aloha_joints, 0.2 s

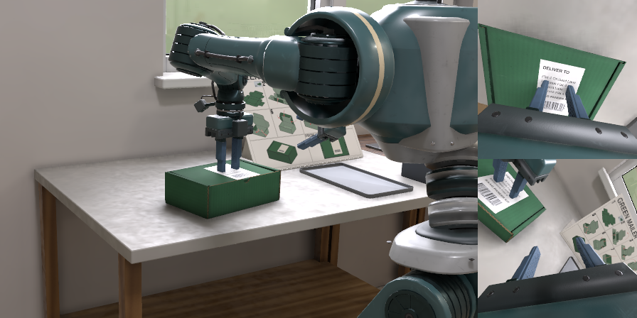R joints 52 56 -75 141 6 -85 17, 441 -182 164, 85 0 -52, 47 -43 77, 70. L joints 92 3 -109 64 100 -74 61, 522 -16 86, 0 0 -100, 1 -100 0, 34. Torso joints 335. Base. Camera -579 1004 465, 70 -67 -23, -69 -73 3
[1.603, 0.047, -1.899, 1.125, 1.742, -1.291, 1.057, 0.31, 0.904, 0.985, -1.312, 2.468, 0.103, -1.479, 0.295, 0.63, 0.335, 0.000, 0.000, 0.000]

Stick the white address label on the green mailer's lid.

[1.610, 0.048, -1.894, 1.128, 1.746, -1.302, 1.057, 0.31, 0.926, 1.073, -1.240, 2.467, 0.269, -1.405, 0.304, 0.63, 0.334, 0.000, 0.000, 0.000]
